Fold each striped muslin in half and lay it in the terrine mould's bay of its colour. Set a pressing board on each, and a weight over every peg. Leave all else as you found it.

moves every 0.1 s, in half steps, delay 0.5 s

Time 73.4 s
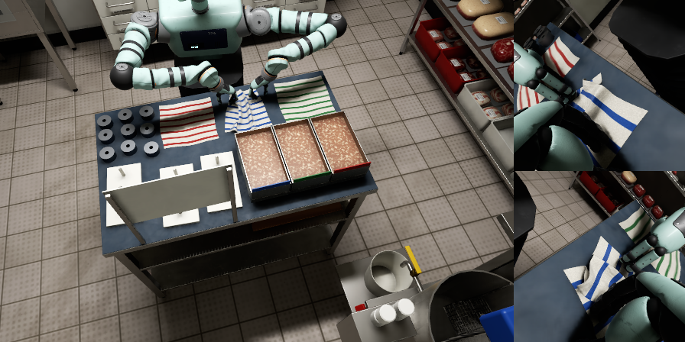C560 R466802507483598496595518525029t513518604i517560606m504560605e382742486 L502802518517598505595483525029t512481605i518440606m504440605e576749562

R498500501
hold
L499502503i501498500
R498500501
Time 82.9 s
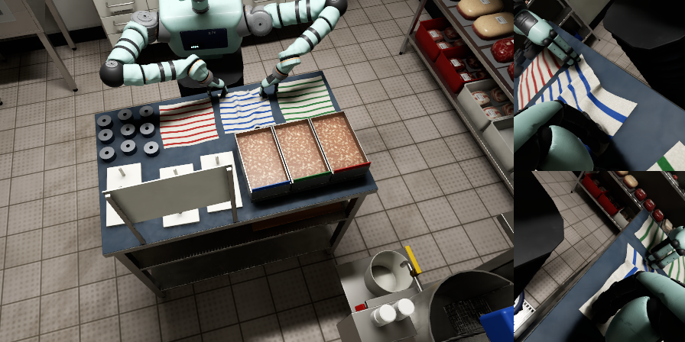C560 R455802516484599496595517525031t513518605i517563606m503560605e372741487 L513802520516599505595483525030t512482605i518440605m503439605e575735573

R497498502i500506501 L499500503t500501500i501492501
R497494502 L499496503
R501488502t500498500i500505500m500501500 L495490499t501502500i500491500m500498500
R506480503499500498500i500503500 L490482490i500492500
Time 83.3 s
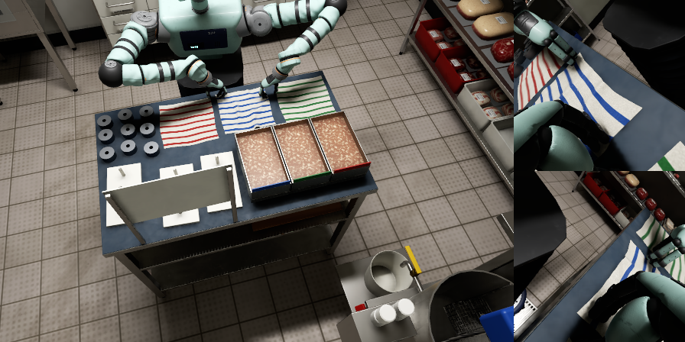C560 R454802516483598496595517525027t513518605i517555604m503561605e372740487 L513802520516599505595483525030t512482605i518440605m503439605e575735573

R516480504500500496500t500497500i500503500m500503500 L483480475497500502500t500503500i499499499m500497500
R529486506500500493500 L473484458497500506500i500503500
R541490507502500492500t500497500i500503500m500503500 L467490443498500508500t500503500i500503500m500497500
R546494508502500492500 L461496432498500508500
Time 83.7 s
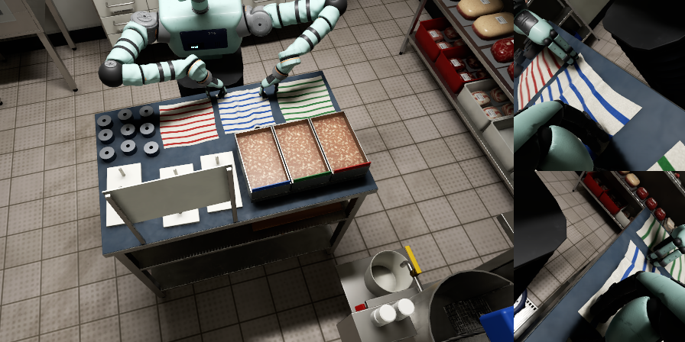C560 R454801516483598496595518525031t513518605i517561605m503561605e373739487 L513801519517598505595483525034t512483605i518434606m503439605e575735573

R549498509501500490500t500496500i500503500m500503500 L458498427498500508500t500503500i500499500m500497500
R547498510503500489500t500497500 L456498428496500509500
R545498511503500489500t500497500i500503500m500503500 L456498431496500509500t500503500i500498500m500498500
R547498510503500489500 L457498433495500507500
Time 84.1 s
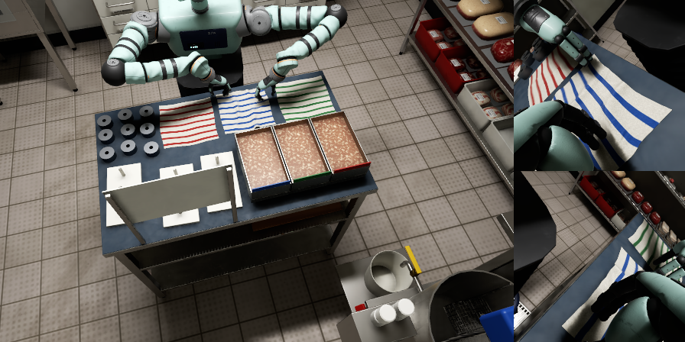C560 R460799517486599496596514525036t513515605i517564605m503564605e375739487 L509799512514599504596486525038t513485605i518433606m503436605e576743567

R542502508501500490500t500498500i500502500m500502500 L462502439495500507500t500503500i500498500m500498500
R534506506500500493500 L471506450497498506500t500502500
R522510506501500495500 L480510465498498504500
R509514504 L488512484498500504500
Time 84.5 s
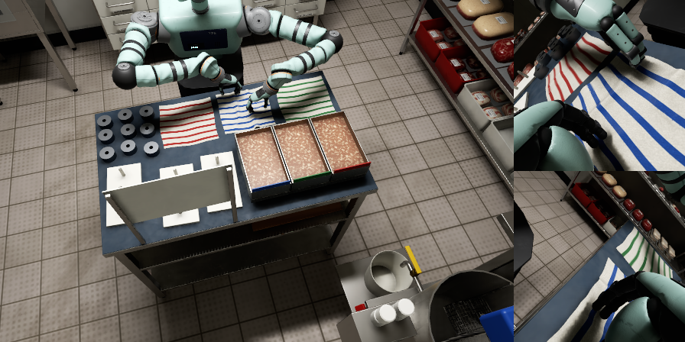C560 R471798519493600498596507525042t513512605i517567605m503567605e384741486 L500799495507600503597493525042t512488605i518433606m503433605e573759549

R502512503 L494512494
R499506503 L497508499
R498502501
R498500501
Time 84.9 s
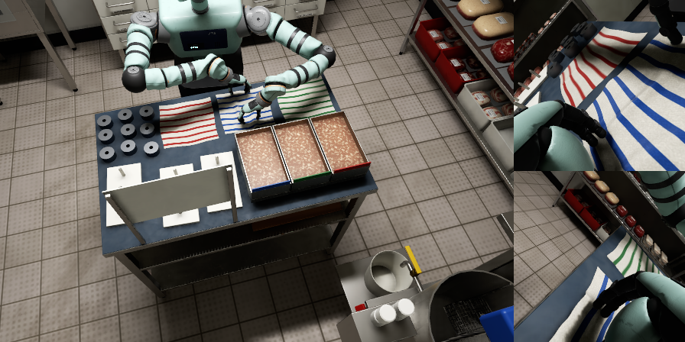C560 R480800520499600499597502525046t512510605i518569605m503569605e391745485 L492800483502600501597498525047t512491605i518431606m503431605e566766537

hold
hold
hold
R497500502 L498500501
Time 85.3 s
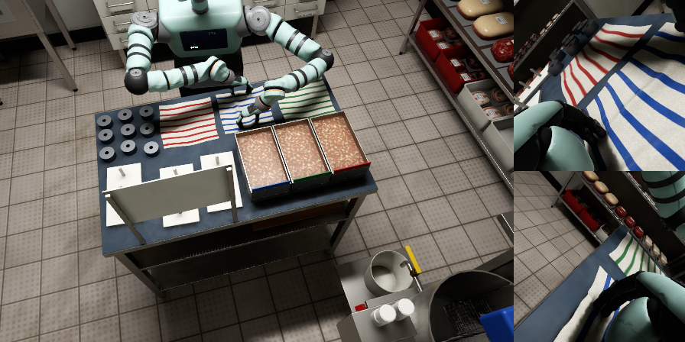C560 R481802520499600500597501525047t512510605i518569605m503569605e393748485 L491803481500600501597500525047t512491605i518431606m503431605e565769535

R497502502 L498502501
R498504501
R499504503
R498504501 L499502503m501500500
hold
Rm500501500 L498502501
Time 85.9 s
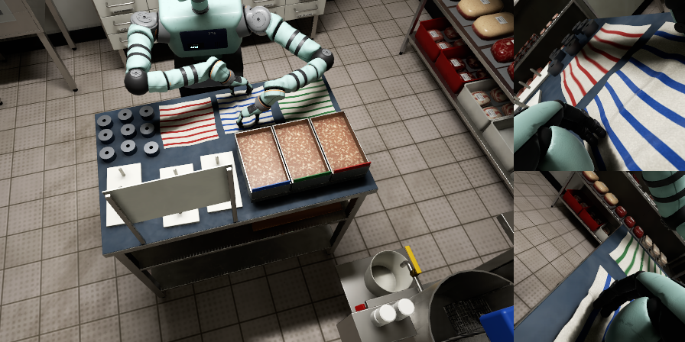C560 R481803520500600500597501525047t512510605i518569605m503569605e392748485 L491803481500600500597500525047t512491605i518431606m503431605e565769535

Ri500501500 L498504501
Li499499500m500499501
Rm500502501
Ri500502500 L498502501
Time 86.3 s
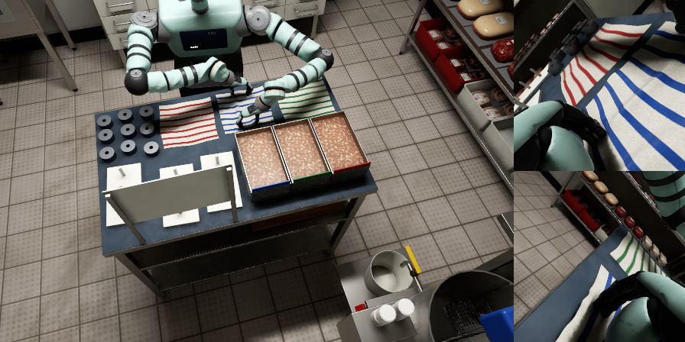C560 R481803520500600500597500525047t512509605i518569605m503569605e392749485 L491803481500600500597500525047t512491605i518431606m503431605e565769535

Li500498499
Rt501500500 Lm500498500
Lt501499500i500499500
hold
L499502503i500501501
Ri501502500 Lt501499499m500497501
hold
Rt500503500i500498500m500498500 Lt500497500i501503500m500501501
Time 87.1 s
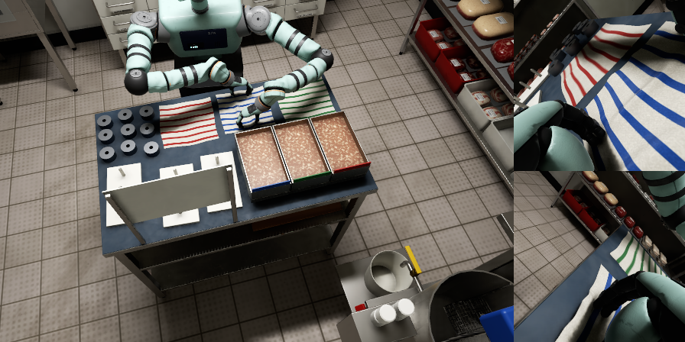C560 R481803520500600500597500525047t513509604i518569605m503569605e392749485 L491803481500600500597500525048t512491605i517429605m504431605e565770535

Rt500505500i500495500m500496500 Lt500495501i501504500m500504501
Rm500495500 Lt500495501m500505501
Ri500495500 Lt500496500i500505500m500505500
Rt500505500i500495500m500495500 Lt500496500i500505500m500501500
R497502502m500495500 Lt500495500i500505500
Rt500500499i500495500m500495500 Li500506500
R498504501t500499500i500495500m500495500 Lt500495500i500506500
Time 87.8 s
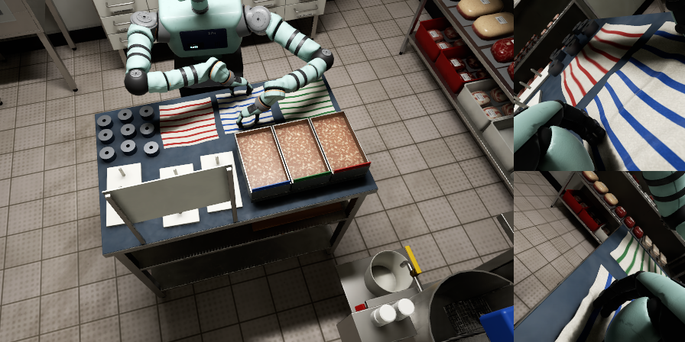C560 R482803520500600500597500525046t513510604i518568605m504568605e392749485 L491803481500600500597500525043t513488605i518432606m503432605e565770535

Rm500495500 Lt500494500i500506500m500501500
Ri500495500m500495500 Li500503500
Ri500495500m500495500 Lt500494499
Ri500494500m500499500 Lt500493499
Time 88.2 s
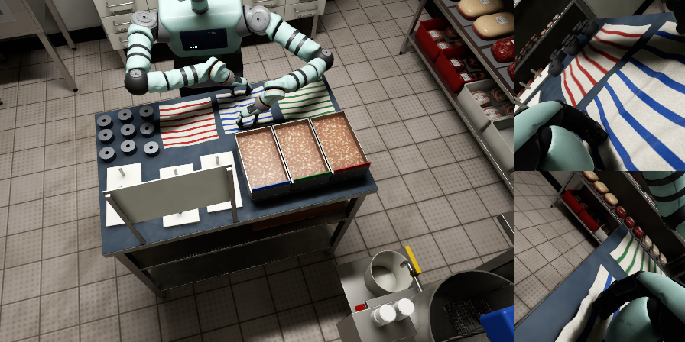C560 R481803520500600500597500525041t512511605i518566605m503565605e392749485 L491803481500600500597500525039t513485605i518436606m503432605e565770535

Ri500494500 Li500503499
Rt501509499i499493499m500496499
Rt502527494i499482495m500491497 Lt500497500
Rt504540485i499471489m500485494 Li500501500
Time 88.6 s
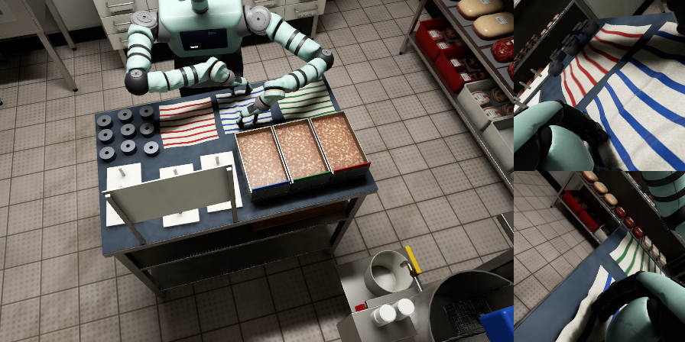C560 R482803520500600500597500525040t512510605i518564606m504561605e393749485 L491803481500600500597500525035t513482605i518437606m503432605e565769535

Rt504538482i499469487m500485494
Rt503523487i499481491m501487496 Lt499496500
Rt503516492
R499502503t504517491i499482492m500491498 Lt499495500
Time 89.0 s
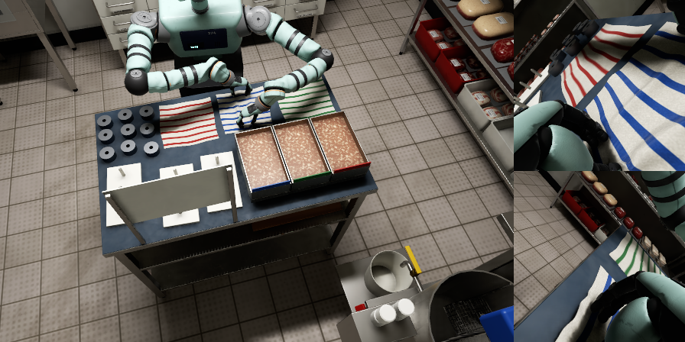C560 R482803520501600500597499525033t513515604i518563606m504559605e392749485 L491803481500600500597500525029t513476604i518437606m503433605e565770535

Rt504519489i499481490m500490497 Lt500494500
R497504502t505520487i499479489m500489496 Lt500498499i500502500
Rt505522486i499478488m501488496 Lt501481493i499513497m500507499
R496504500t506523485m502488495 Lt504466483i499524493m501514497
